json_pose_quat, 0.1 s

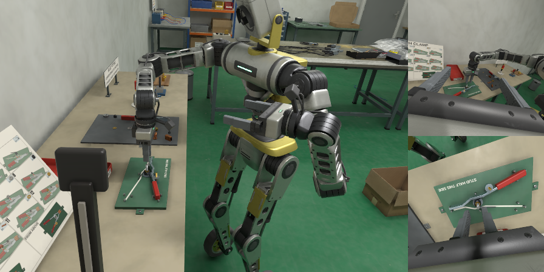R 465 -56 85, 0 0 -100, 55 84 0, 26. L 332 241 346, 41 -91 -7, -91 -41 2, 110. Base. Camera 802 755 648, -51 -72 -48, -83 55 6
{"right": {"position": [0.465, -0.056, 0.085], "rotation": [0.001, 0.286, 0.958, -0.002], "gripper": 0.026}, "left": {"position": [0.332, 0.241, 0.346], "rotation": [0.377, 0.619, -0.390, 0.569], "gripper": 0.110}, "base": [0.000, 0.000, 0.000]}

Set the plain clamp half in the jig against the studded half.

{"right": {"position": [0.453, -0.078, 0.105], "rotation": [0.012, 0.377, 0.926, -0.007]}}
